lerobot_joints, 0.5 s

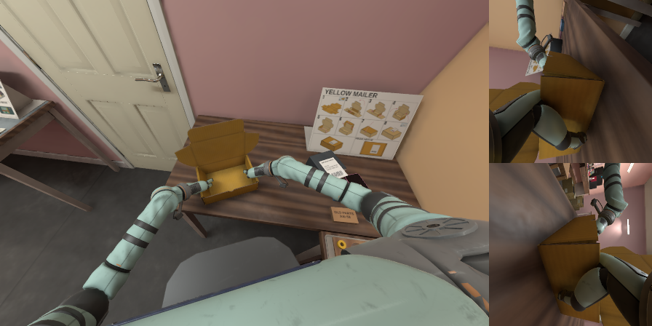R joints 21 41 -42 91 84 -34 -78, 461 -142 823, 60 11 -79, -5 99 11, 4, tips 12 24 103, 18 39 104, 2 41 105. L joints 13 22 -32 94 56 -43 -58, 449 66 821, 59 -7 -80, -9 98 -15, 34, tips 13 -16 104, 18 -62 105, 3 -62 105. Torso joints 334. Base. Head -14 52. Camera 80 -19 1455, 56 -15 -81, -24 -97 1
{"right_j1.pos": 21.2, "right_j2.pos": 40.7, "right_j3.pos": -42.4, "right_j4.pos": 91.1, "right_j5.pos": 84.2, "right_j6.pos": -34.1, "right_j7.pos": -77.9, "right_grip.pos": 5, "right_thumb_x.pos": 11.5, "right_thumb_y.pos": 23.9, "right_thumb_z.pos": 103.1, "right_index_x.pos": 17.7, "right_index_y.pos": 39.4, "right_index_z.pos": 104.0, "right_middle_x.pos": 2.5, "right_middle_y.pos": 41.0, "right_middle_z.pos": 105.0, "left_j1.pos": 13.1, "left_j2.pos": 21.5, "left_j3.pos": -32.4, "left_j4.pos": 93.8, "left_j5.pos": 56.5, "left_j6.pos": -43.1, "left_j7.pos": -58.4, "left_grip.pos": 42, "left_thumb_x.pos": 12.8, "left_thumb_y.pos": -15.9, "left_thumb_z.pos": 103.9, "left_index_x.pos": 17.5, "left_index_y.pos": -62.4, "left_index_z.pos": 105.3, "left_middle_x.pos": 3.3, "left_middle_y.pos": -62.5, "left_middle_z.pos": 104.9, "t1.pos": 333.9, "forward.pos": 0.0, "left.pos": 0.0, "turn_left.pos": 0.0, "pan.pos": -14.0, "tilt.pos": 52.0}

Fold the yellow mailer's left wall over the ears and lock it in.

{"right_j1.pos": 20.7, "right_j2.pos": 40.1, "right_j3.pos": -42.5, "right_j4.pos": 89.9, "right_j5.pos": 85.9, "right_j6.pos": -32.9, "right_j7.pos": -81.7, "right_grip.pos": 0, "right_thumb_x.pos": 15.1, "right_thumb_y.pos": 48.0, "right_thumb_z.pos": 93.6, "right_index_x.pos": 15.7, "right_index_y.pos": 25.0, "right_index_z.pos": 96.5, "right_middle_x.pos": 4.5, "right_middle_y.pos": 31.0, "right_middle_z.pos": 99.2, "left_j1.pos": 12.7, "left_j2.pos": 22.7, "left_j3.pos": -32.8, "left_j4.pos": 94.8, "left_j5.pos": 56.7, "left_j6.pos": -40.8, "left_j7.pos": -60.8, "left_grip.pos": 26, "left_thumb_x.pos": 12.8, "left_thumb_y.pos": -21.1, "left_thumb_z.pos": 103.9, "left_index_x.pos": 17.5, "left_index_y.pos": -55.6, "left_index_z.pos": 105.3, "left_middle_x.pos": 3.4, "left_middle_y.pos": -54.9, "left_middle_z.pos": 104.9, "t1.pos": 333.0, "forward.pos": 0.1, "left.pos": 0.0, "turn_left.pos": 0.0, "pan.pos": -13.9, "tilt.pos": 52.0}
